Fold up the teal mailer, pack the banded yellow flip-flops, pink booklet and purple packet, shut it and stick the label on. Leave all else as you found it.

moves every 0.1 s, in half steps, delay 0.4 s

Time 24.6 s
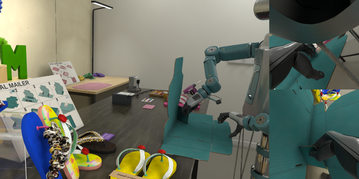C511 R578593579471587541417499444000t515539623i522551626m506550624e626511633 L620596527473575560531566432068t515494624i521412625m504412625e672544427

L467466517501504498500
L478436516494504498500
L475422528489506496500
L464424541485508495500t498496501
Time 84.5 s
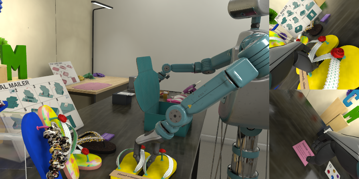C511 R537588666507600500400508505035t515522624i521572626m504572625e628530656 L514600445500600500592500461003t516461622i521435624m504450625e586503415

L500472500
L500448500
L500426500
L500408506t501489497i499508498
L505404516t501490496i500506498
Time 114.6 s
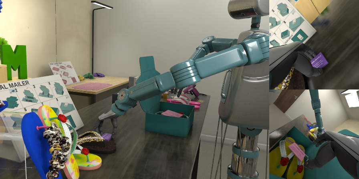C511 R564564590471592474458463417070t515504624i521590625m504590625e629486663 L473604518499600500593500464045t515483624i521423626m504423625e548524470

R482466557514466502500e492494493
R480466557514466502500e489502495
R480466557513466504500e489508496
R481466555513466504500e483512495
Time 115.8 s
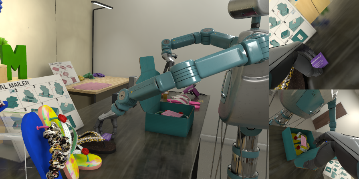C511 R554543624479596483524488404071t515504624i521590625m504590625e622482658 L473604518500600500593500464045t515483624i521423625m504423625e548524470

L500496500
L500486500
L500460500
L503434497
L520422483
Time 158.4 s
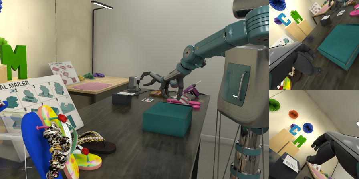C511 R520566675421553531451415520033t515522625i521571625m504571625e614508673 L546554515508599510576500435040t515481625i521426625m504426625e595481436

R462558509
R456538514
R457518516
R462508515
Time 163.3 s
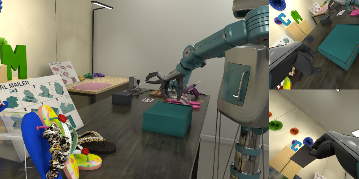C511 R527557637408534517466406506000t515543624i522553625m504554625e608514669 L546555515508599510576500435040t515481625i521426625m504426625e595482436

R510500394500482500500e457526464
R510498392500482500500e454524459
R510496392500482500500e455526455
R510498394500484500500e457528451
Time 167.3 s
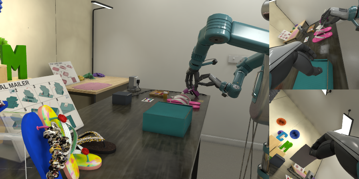C511 R610556638418534545470406516000t515543624i520553625m504554625e694528664 L584555579512599503523500403040t515481625i521426625m504426625e579482486

R436504409500494500500e424530441 L420512461498522506500
R436504409500494500500e430526436 L419512463500520506500
R436504409500494500500e433524431 L419510463500520506500
R437502407500494500500e439520427 L420510461500522508500
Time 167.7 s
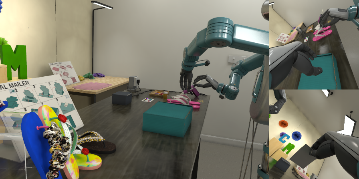C511 R598557622416534543470406515000t515543624i520553625m504554625e680534655 L571556572509600502512501401040t515481625i521426625m504426625e579487480

R437502407 L420510461500522508500
R436502409498494499500e458528418 L419510463500520506500
R436506409499494497500 L425510464500518506500
R436504409501494498500 L442508472498516506500
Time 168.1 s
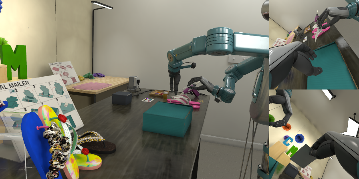C511 R584558602415534540469406514000t515543624i520553625m504554625e665540640 L554559564505600501497501400040t515481625i521426625m504426625e579495478

R438504410500494500500 L460506481499512504500
R444512416500494500500e488524404 L478502491
R453524427500494500500e509534404 L494502500
R479550452497496495500e523540425 L506508514
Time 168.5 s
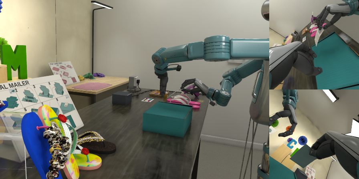C511 R568559580413534537468406513000t515543624i520553625m504554625e656544622 L537561556501600500482500402040t515481625i521426625m504426625e578501482

R503570476495498488500e533540454 L513518533
R513572491493498477500e531532482 L522530559
R514558496488498471500 L529538576
R511542497489498474500 L530546566
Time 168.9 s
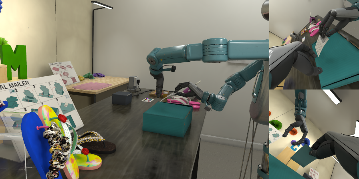C511 R561566567413537534466407514000t515543624i520553625m504554625e656550602 L536562557501600500481500402040t515481625i521426625m504426625e578502485

R507528498492500479500 L526550544
R503514499495500488500 L519550519
L513548504e503518503
L507540498
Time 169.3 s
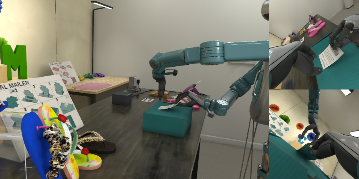C511 R564577566421553530451415519000t515543624i520553625m504554625e661555600 L541569570501600500481500402040t515481625i521426625m504426625e578506494

L503528499
L501520498
L501514498
hold
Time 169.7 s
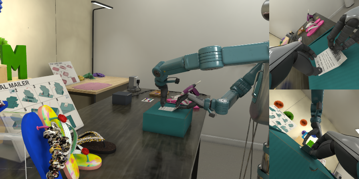C511 R564579566423557529447418521000t515543624i520553625m504554625e662556600 L544579572501600500481500402040t515481625i521426625m504426625e579510496

hold
Rt502511496i500490496m500496498 Lt500499499
Rt501504499i500496499m500498500 Lm500498501
Rt500499500i500501500m500501500
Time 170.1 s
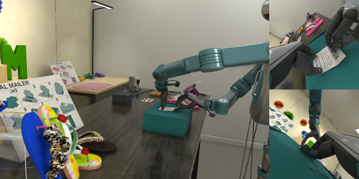C511 R564579566423557529447418521000t515543624i520553625m504554625e662556600 L544581572500600500481501402040t515481625i521426625m504427625e579512497

Rt500499500i500501500 Lt500498500
Rt500498500i500502500m500502500
Rt500498500i500503500m500503500
Rt500493500i500506500m500506500
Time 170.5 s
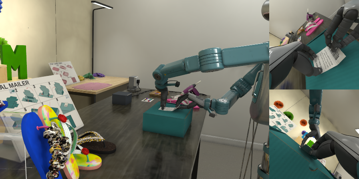C511 R564579566423557529447418521000t515542624i520554625m504555625e662556600 L544581572500600501481501402039t515481624i521426625m504427625e579512496

Rt500488500i500508500m500508500 Lm500497501
Rt500487500m500505500
Rt500489500i501504500 Lm500497502
Rt500493500m500501500
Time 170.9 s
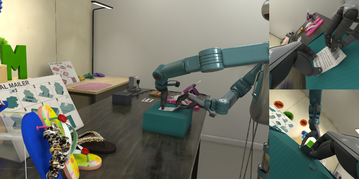C511 R564579566423557529447418521003t515539624i520557625m504558625e662556600 L544581572500600501481501402039t515480624i521426625m504427625e579512496

Rt500494500 Li501501500
Li500501500
Lm499496502
Rt500496501 Lt499500501
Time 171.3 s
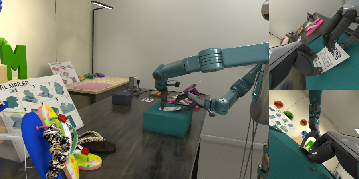C511 R564579566423557529447418521019t515529624i521564625m504563625e662556600 L544581572500600501481501402039t515480624i521426625m504427625e579512496

hold
R500502500t500498502
R504498499 Li500499500m500496502
R511496497 Lt500501500
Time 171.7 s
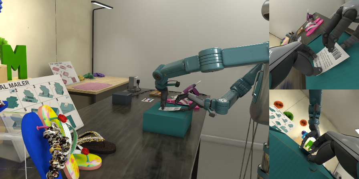C511 R564579566423557529447418521021t515528623i521564625m504564625e662556600 L545581572500600501481501402038t515480624i521426625m504427625e579512496

R524494497t500499501 Lm500495502
R535488500t500497500i500504500m500504500
R538476526t500494499i500509500m500509500
R535462555t500489499i500514500m500514500e522502572
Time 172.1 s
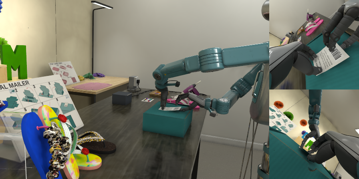C511 R566578565423557529447418521022t515527625i521564625m504564625e662556601 L544581572500600501481501402038t515479625i521426625m504427625e579512496

R533454577t500485499i500517500m500517500e523494589 Lt500502499
R531452589t500483500i500517500m500518500e528490592 L503510499
R527456596t500487500i500513500m500513500e535486590 L515500492
R522458597e535478588 L529492486m500494502
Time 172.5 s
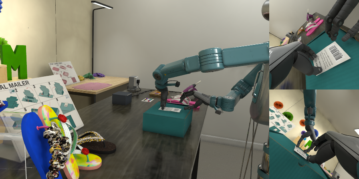C511 R574573570423557529446418521036t515521624i521572625m504572625e667558611 L544581572500600501481501402038t515479625i521426625m504426625e579512496

R524458598e539472585 L538498485t500500501
R524458598e544468583 L538506485m500501499
R524460599e547464577 L526512489m500504498
R523462595e549460572 L514514494t500499500m500504498
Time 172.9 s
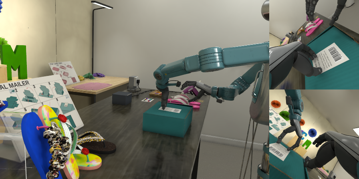C511 R580564590423558529446418521071t515504624i521590626m504590625e674555630 L547580571500600500481500402042t515481624i521426625m504422627e578510492

R519468579e541464557 Lm501504499
R514476557 L506508495498500499500
R506486529 L518500491
L531492487t502500500
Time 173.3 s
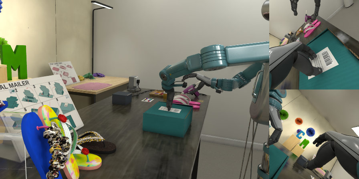C511 R586554613423557529446418521073t515503624i521591625m504591625e684547647 L553581569500600501481501402041t514481625i521426625m504425625e578509488

R500500500 L536494484
L536504486m500499501
L526514491
L512514495
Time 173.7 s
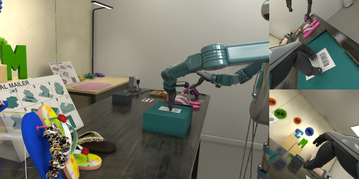C511 R587552618423557529446418521073t515503624i521591625m504591625e688544653 L557581567500600500481500402039t515481625i521426625m505427625e578508484

hold
L503510497m500498500
hold
hold
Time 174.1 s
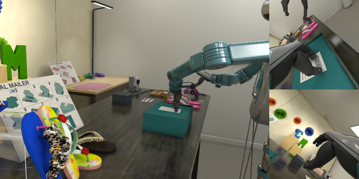C511 R587552618423557529447418521073t515503624i521591625m504591625e688544653 L562582566499600501481501402039t515481624i521426625m504427625e579507481

hold
Li500501500m500499501
R498502499
Lm499498501
hold
R497500501
Lm500498501
Lm500498502
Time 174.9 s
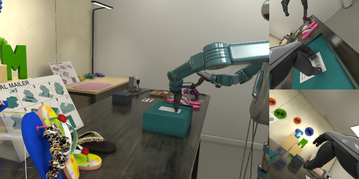C511 R587552618423557529447418521073t515503624i521591625m504591625e688544652 L562582566500600501481500402039t514480624i521426625m504427625e579507481

L501500496t502507500i501494500m500491501
R500500500 L502482494t502515500i501486500m501483501e500482494
L495460482t500517500i500484500m501478500e499472483
L485444460t499511500m501488500e504468461
L478442435m500497499
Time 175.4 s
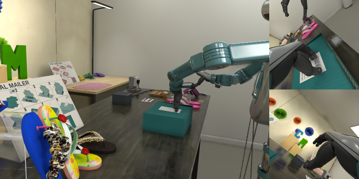C511 R587552618423557529447418521073t515503624i521591625m504591625e688544652 L562582566500600501481500402039t515480624i521426625m504426625e579507480

L472446420m500503500
L473454412
L473456412
L471454411e527484439
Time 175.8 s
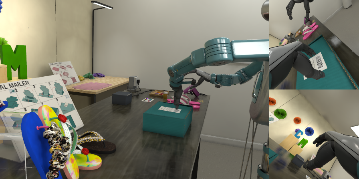C511 R587552619423557529447418521073t515503624i521591625m504591625e688544653 L560573559500600500481500402074t515497625i521410625m505406626e580501472

L471454411e527484446
L471454410e525486453
L471456410e526488456
L474460423
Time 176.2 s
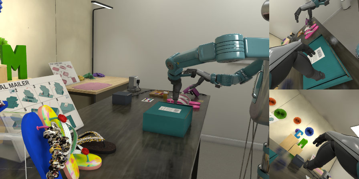C511 R587552619423557529447418521073t515503624i521591625m504591625e688544653 L554561539500600500481500402073t515497624i521409625m504409626e585498458

L480470442
L488482463
L495492484
hold
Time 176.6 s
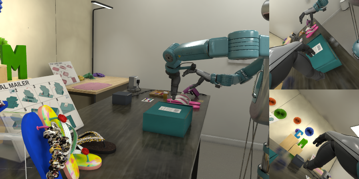C511 R587552618423557529447418521073t515503624i521591625m504591625e688544653 L548553522500600501481500402073t515497624i521409625m504409626e591496448

hold
hold
hold
hold
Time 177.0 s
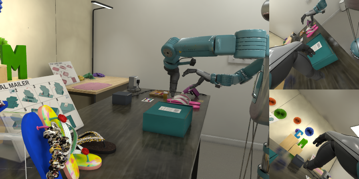C511 R587552618423557529447418521073t515503624i521591625m504591625e688544653 L546550515500600500481500402073t515497624i521409625m504409626e592495446

hold
hold
hold
hold
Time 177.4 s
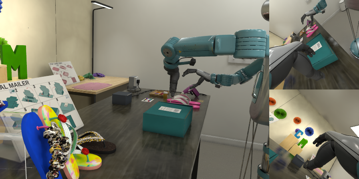C511 R587552618423557529447418521073t515503624i521591625m504591625e688544653 L546550515500600500481500402073t515497624i521409625m504409626e592495447

hold
hold
hold
hold
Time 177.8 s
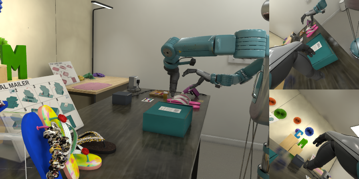C511 R587552618423557529447418521073t515503624i521591625m504591625e688544653 L546550515500600500481500402073t515497624i521409625m504409626e592495447

done
